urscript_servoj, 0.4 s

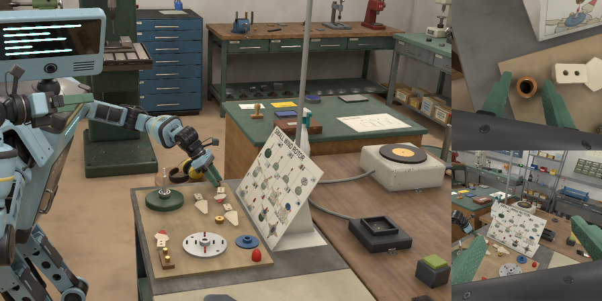R joints 48 69 58 121 -64 85 -17, 286 -408 548, 79 61 -7, 58 -70 42, 110. L joints 76 46 -64 96 -133 60 34, 623 244 33, 58 -16 -80, -27 -96 0, 40. Torso joints 450. Base. Camera 610 -1607 933, 2 92 -38, 100 -1 3
servoj([0.8319, 1.1995, 1.0071, 2.1035, -1.1143, 1.4839, -0.2882]) # right
rq_move(0) # right
servoj([1.3270, 0.8007, -1.1107, 1.6752, -2.3258, 1.0414, 0.5847]) # left
rq_move(163) # left
set_torso([0.450])
set_base([0.000, 0.000, 0.0000])

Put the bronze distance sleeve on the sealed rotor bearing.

servoj([1.3223, 0.7990, -1.1118, 1.6714, -2.3298, 1.0358, 0.5848]) # left
rq_move(255) # left
